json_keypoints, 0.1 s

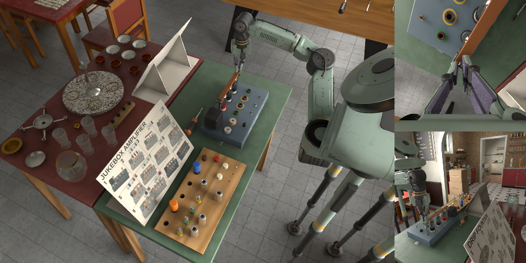R 687 -352 161, 0 0 -100, 87 50 0, 8. Base. Camera 303 780 1189, 29 -53 -79, -89 -46 -2
{"arm": {"points": [686.5, -352.0, 280.8, 674.6, -359.3, 160.9, 698.6, -345.5, 160.8]}, "base": [0.0, 0.0, 0.000]}

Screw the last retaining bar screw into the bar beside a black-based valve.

{"arm": {"points": [682.5, -352.9, 280.8, 670.6, -353.6, 160.8, 695.8, -353.4, 160.9]}, "base": [0.1, 0.0, 0.000]}
